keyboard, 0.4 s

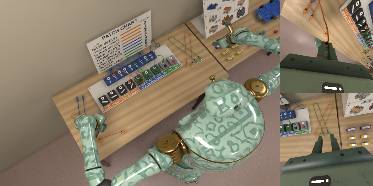R 477 1162 771, -31 87 39, 79 1 61, 26. L -178 1171 254, 22 96 14, 43 -23 87, 11. Base. Camera 1412, 1 93 36, 100 -1 0

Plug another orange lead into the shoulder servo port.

L> a35 r59 s31 i2 q3 j13 x11
